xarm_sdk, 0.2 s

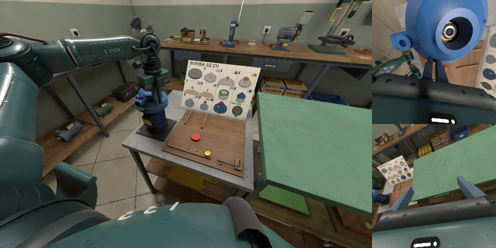R 214 -502 483, 86 4 -50, -3 -99 -14, 110. L 497 300 209, 0 -1 -100, 90 -43 0, 9. Base. Head 20 42. Camera 107 29 496, 69 26 -68, 35 -94 0
right.set_servo_cartesian([214.1, -501.8, 483.0, -164.1, -58.5, -15.7])
right.set_gripper_position(850)
left.set_servo_cartesian([497.1, 299.9, 209.1, 179.9, 0.4, 64.3])
left.set_gripper_position(66)
base.move(0.0, 0.0, 0.0)
head.move(20.3, 42.5)

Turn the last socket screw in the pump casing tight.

right.set_servo_cartesian([214.1, -501.9, 482.9, -164.1, -58.5, -15.7])
left.set_servo_cartesian([494.2, 302.1, 209.1, 179.5, 0.6, 34.8])
left.set_gripper_position(0)
base.move(0.0, 0.2, 0.0)
head.move(20.2, 42.4)
